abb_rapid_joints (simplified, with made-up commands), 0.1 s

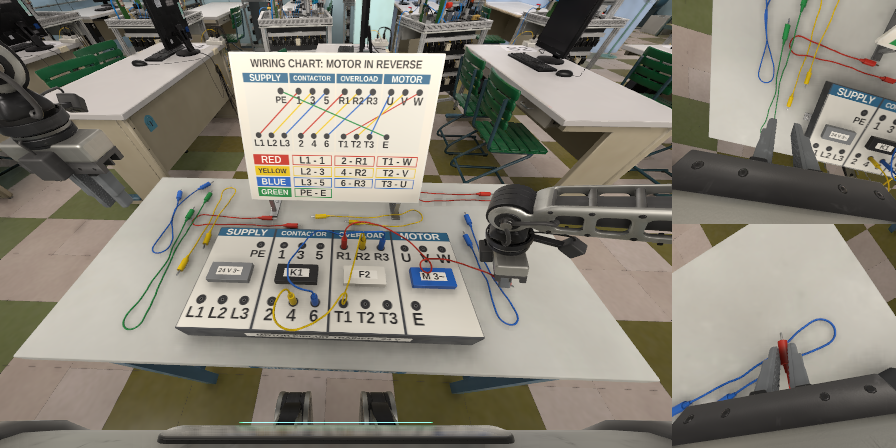R joints 91 62 -122 112 -108 85 -16, 342 -369 42, -15 -39 -91, -94 33 1, 12. L joints 82 74 -72 101 -91 100 -154, 412 399 214, 0 1 -100, 0 -100 -1, 21. Torso joints 427. Base. Head 0 50. Camera 117 0 496, 64 0 -77, 0 -100 0
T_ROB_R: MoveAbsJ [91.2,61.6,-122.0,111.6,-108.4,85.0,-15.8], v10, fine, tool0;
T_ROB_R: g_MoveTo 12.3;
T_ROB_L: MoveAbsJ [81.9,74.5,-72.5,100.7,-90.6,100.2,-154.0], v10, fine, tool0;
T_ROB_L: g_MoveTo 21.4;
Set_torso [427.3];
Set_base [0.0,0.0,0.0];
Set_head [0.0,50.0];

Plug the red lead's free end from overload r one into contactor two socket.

T_ROB_R: MoveAbsJ [95.2,62.2,-119.1,114.2,-102.2,90.0,-21.0], v200, fine, tool0;
T_ROB_R: g_MoveTo 0.4;
Set_head [-0.1,50.0];
